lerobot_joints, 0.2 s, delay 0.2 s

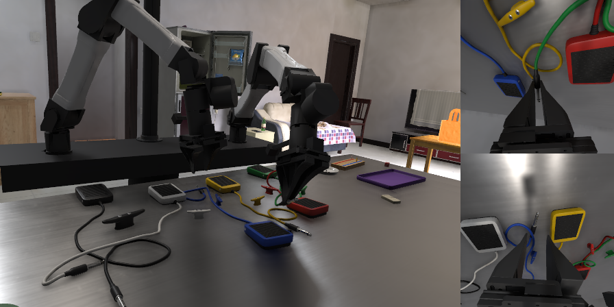R joints 40 27 98 44 90 47, 339 -19 861, 15 13 -98, 9 98 15, 32. L joints 21 57 52 44 82 14, 571 65 848, 36 -29 -88, 21 95 -23, 10. Camera 1053 -434 1088, -80 57 -22, 56 82 7
{"right_j1.pos": 40.4, "right_j2.pos": 27.0, "right_j3.pos": 97.5, "right_j4.pos": 44.1, "right_j5.pos": 89.6, "right_j6.pos": 46.5, "right_grip.pos": 43, "left_j1.pos": 21.1, "left_j2.pos": 56.7, "left_j3.pos": 52.3, "left_j4.pos": 44.5, "left_j5.pos": 81.7, "left_j6.pos": 13.7, "left_grip.pos": 13}

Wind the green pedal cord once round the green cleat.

{"right_j1.pos": 40.4, "right_j2.pos": 27.0, "right_j3.pos": 97.5, "right_j4.pos": 44.1, "right_j5.pos": 89.6, "right_j6.pos": 46.5, "right_grip.pos": 43, "left_j1.pos": 21.8, "left_j2.pos": 58.1, "left_j3.pos": 52.4, "left_j4.pos": 44.6, "left_j5.pos": 84.0, "left_j6.pos": 13.8, "left_grip.pos": 0}
